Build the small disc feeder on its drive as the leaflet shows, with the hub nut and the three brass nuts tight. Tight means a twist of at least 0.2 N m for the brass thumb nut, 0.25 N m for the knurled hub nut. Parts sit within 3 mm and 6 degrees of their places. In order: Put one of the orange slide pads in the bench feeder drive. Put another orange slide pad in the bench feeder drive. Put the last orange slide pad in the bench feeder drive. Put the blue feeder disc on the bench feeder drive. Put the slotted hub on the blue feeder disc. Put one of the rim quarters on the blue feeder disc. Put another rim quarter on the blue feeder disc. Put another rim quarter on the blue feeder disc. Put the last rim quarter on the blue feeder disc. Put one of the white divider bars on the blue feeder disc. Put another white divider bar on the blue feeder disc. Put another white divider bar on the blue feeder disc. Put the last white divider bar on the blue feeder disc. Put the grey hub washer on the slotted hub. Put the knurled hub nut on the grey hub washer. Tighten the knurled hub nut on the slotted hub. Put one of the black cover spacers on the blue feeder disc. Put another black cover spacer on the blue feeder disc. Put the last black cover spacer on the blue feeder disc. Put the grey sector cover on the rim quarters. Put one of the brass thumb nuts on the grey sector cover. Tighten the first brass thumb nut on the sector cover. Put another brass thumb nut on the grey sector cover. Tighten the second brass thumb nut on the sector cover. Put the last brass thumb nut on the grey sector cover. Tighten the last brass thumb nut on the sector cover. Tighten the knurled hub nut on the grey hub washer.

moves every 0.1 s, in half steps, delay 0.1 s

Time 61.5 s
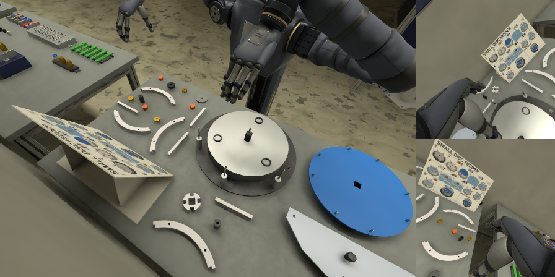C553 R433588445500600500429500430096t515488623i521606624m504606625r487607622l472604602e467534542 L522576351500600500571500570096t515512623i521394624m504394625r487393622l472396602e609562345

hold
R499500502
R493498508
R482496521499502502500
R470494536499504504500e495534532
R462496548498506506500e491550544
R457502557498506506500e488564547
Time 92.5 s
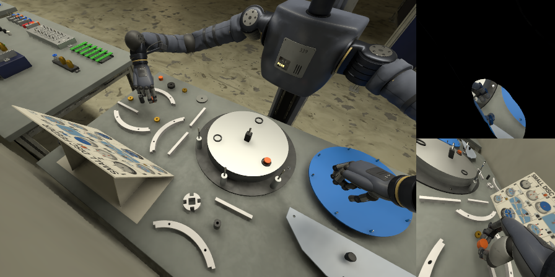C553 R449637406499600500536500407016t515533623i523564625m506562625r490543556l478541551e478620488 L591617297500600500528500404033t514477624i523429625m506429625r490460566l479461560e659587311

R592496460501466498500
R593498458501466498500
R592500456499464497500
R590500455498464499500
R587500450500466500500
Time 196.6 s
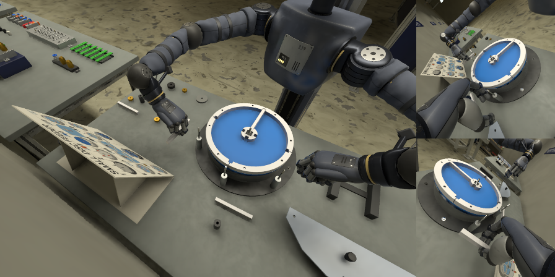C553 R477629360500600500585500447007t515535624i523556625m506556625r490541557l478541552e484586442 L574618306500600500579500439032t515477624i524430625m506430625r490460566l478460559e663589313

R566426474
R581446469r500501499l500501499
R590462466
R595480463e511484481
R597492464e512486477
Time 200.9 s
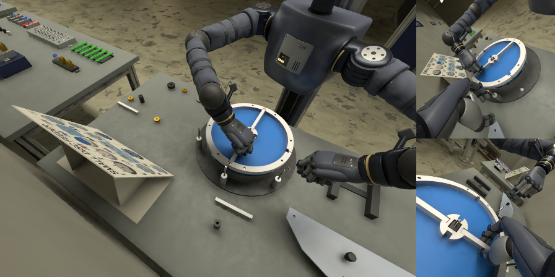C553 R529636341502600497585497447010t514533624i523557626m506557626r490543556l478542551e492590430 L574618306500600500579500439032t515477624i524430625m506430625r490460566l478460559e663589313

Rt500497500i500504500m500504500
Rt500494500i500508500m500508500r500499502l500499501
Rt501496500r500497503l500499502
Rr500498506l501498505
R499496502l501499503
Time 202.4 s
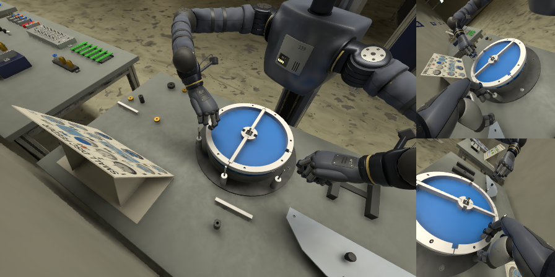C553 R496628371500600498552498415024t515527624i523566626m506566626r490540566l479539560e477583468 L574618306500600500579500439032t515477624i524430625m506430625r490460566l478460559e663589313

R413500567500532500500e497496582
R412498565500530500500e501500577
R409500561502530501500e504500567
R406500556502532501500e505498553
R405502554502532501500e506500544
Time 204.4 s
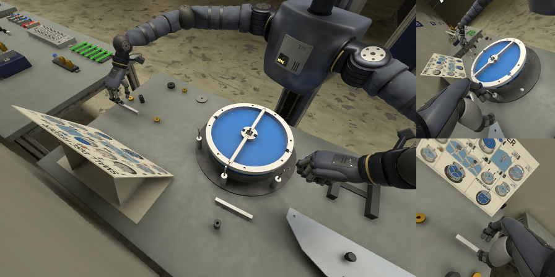C553 R407646414500600500449500414024t515527624i523566626m506566626r490540566l479539560e477589487 L574618306500600500579500439032t515477624i524430625m506430625r490460566l478460559e663589313

hold
R501504498
hold
hold
hold
R502512501501500498500
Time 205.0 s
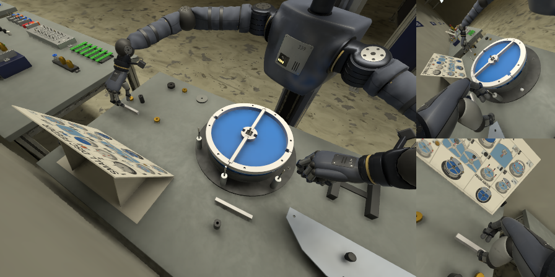C553 R407648414499600500447500415024t515527624i523566626m506566626r490540566l479539560e477590487 L574618306500600500579500439032t515477624i524430625m506430625r490460566l478460559e663589313

R503526499
R501534498
R500532500498500499500
R502526501
R500518500t500504500i500495500m500495500
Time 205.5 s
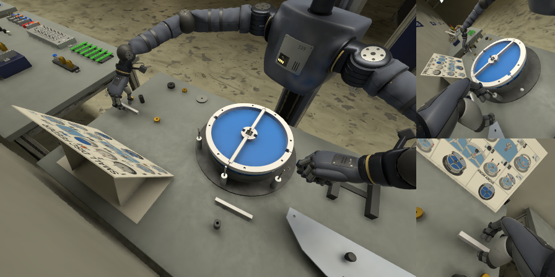C553 R407655414501600500447500415024t515527624i523566626m506566626r490540566l479539560e478594486 L574618306500600500579500439032t515477624i524430625m506430625r490460566l478460559e663589313

Rt500505500m500494500
R500502500t500505500i500494500m500494500
Rt500504500i500494500m500494500
Rt500504500i500494500m500494500
Rt500504500i500494499m500494499
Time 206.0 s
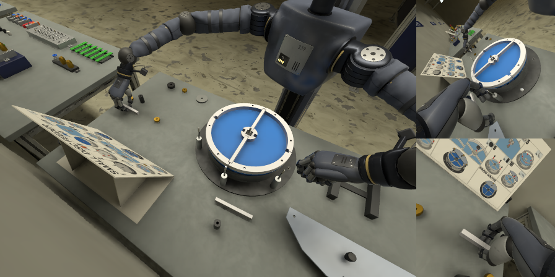C553 R407657414501600500447500415010t515533625i524558626m506558626r490540566l479539560e478594485 L574618306500600500579500439032t515477624i524430625m506430625r490460566l478460559e663589313

Rt500504499i500497499m500497498
Rt501513496i499495498m500495497r500500498l500500498
Rt502521492i498492496m499492495r500500497
Rt502522491i498490496m499490495r500500497l501500497
Rt502522492i498489496m499489495r500500497
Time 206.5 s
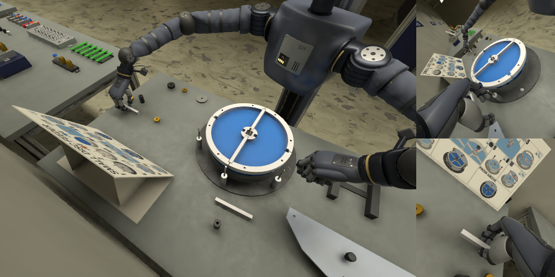C553 R407657414501600500447500415007t515535624i524557625m506556625r490540564l479539558e478594485 L574618306500600500579500439032t515477624i524430625m506430625r490460566l478460559e663589313

Rt502521492r500500497l501500497
Ri497488496r500500497
R500494500r500500497l500500498
R500470500r500501497l500500498
R503440499
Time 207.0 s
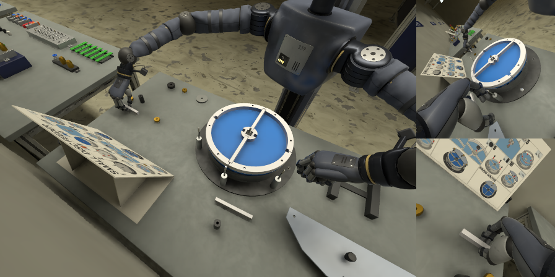C553 R407656414501600500447500415007t515535624i523556626m506556626r490540559l479539554e478593486 L574618306500600500579500439032t515477624i524430625m506430625r490460566l478460559e663589313

R510412495r499501498l500501498e499454515
R520398492e500446517 Le503494499
R535400485e502448520
R550412477r500501499l500501499 Le499508502
R568426469
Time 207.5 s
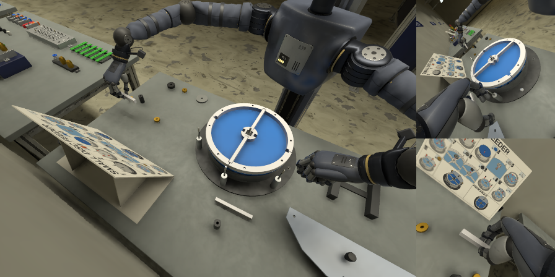C553 R413632411500600500447500415007t515535624i523556626m506556626r490541557l479540552e478581491 L574618306500600500579500439032t515477624i524430625m506430625r490460566l478460559e663589313

R583444463
R591464458r500502499
R595482457
R598494456e503482503
R599500454e501484496
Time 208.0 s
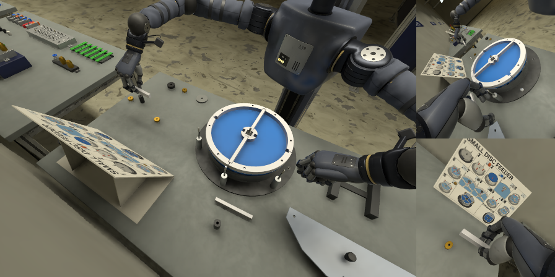C553 R439621399500600500447500415007t515535624i523556626m506556626r490543556l478541551e480575496 L574618306500600500579500439032t515477624i524430625m506430625r490460566l478460559e663589313

R601500453e499484485
R601500455
R599498454
R599500454
R601500455
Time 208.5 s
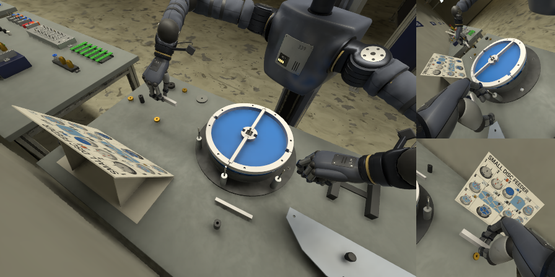C553 R464621388500600500447500415007t515535624i523556626m506556626r490543555l478541551e479571489 L574618306500600500579500439032t515477624i524430625m506430625r490460566l478460559e663589313

R601498455e498480446
R599498454e500476441
R598500456e501480435
R600502456e504484427
R601500455e508482422
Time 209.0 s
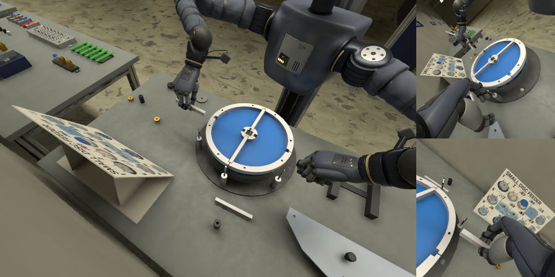C553 R491621376501600500447500415007t515535624i523556626m506556626r490543555l478541551e479566473 L574618306500600500579500439032t515477624i524430625m506430625r490460566l478460559e663589313

R599498454
R599498454
R600500456
R600500456e534480408
R599498454
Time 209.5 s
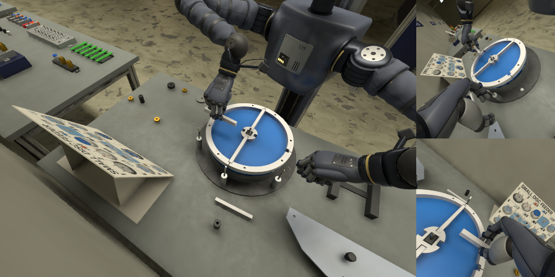C553 R521621363501600500447500415007t515535624i523556626m506556626r490543555l478541551e485562449 L574618306500600500579500439032t515477624i524430625m506430625r490460566l478460559e663589313

R599498454
R600500456
R598502456
R598504456
R593510458e560526419
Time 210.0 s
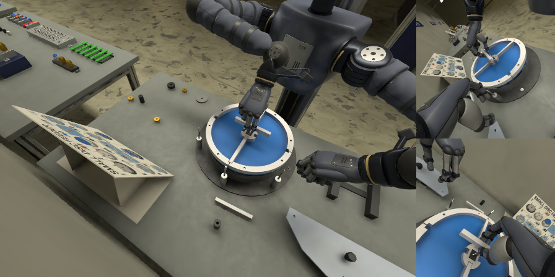C553 R545621352501600500447500415007t515535624i523556626m506556626r490543555l478541551e500561425 L574618306500600500579500439032t515477624i524430625m506430625r490460566l478460559e663589313

R567526471e538552439
R538538483e517558464
R513534494e506542483
R502522501e503524492
R499512502e499518497
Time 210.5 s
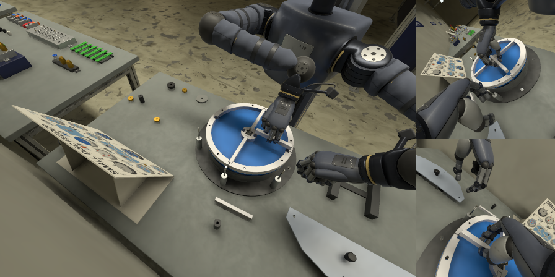C553 R558629347501600500447501415007t515535624i523556626m506556626r490543555l478541551e505572416 L574618306500600500579500439032t515477624i524430625m506430625r490460566l478460559e663589313

Re496516501
Re496518501
Re499522497
R499500502
hold
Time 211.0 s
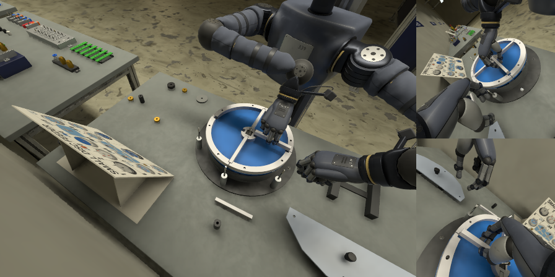C553 R558630347501600500448500415007t515535624i523556626m506556626r490543555l478541551e504577416 L574618306500600500579500439032t515477624i524430625m506430625r490460566l478460559e663589313

hold
R499500502501500504500
R499502502503498510500t501521492i498488495m500490496
R501506503503498510500
R502510501
